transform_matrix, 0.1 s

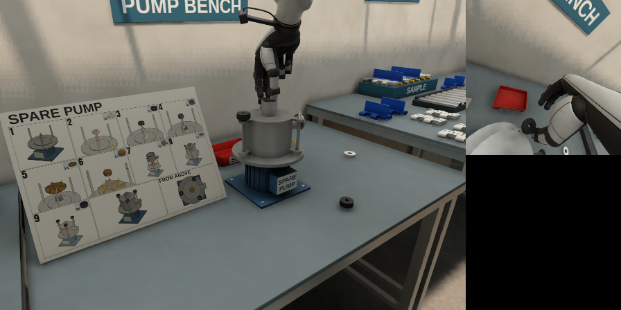R 713 -6 228, -1 -1 -100, 77 -64 -1, 57, tips 17 22 177, 34 101 178, 9 101 178, -14 57 94, -30 55 85. Base. Camera 215 708 426, 61 -68 -41, -75 -66 -1
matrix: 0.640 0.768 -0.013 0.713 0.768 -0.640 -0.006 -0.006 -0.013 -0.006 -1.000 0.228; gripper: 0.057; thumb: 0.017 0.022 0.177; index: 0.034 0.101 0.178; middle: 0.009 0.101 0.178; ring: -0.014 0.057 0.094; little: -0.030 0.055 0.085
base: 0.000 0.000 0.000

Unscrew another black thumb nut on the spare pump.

matrix: 0.642 0.767 -0.009 0.737 0.767 -0.642 -0.009 -0.001 -0.013 -0.001 -1.000 0.228; gripper: 0.049; thumb: 0.020 0.032 0.176
